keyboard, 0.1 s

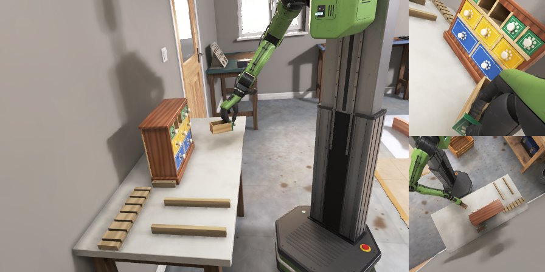R 72 536 1288, -4 100 -1, -93 -4 -36, 2, tips 16 33 124, 23 51 125, 3 50 124, -10 41 58. Base. Camera 663, -5 42 91, 99 11 0

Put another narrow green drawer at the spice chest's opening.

> a5 r8 s11 e2 x2
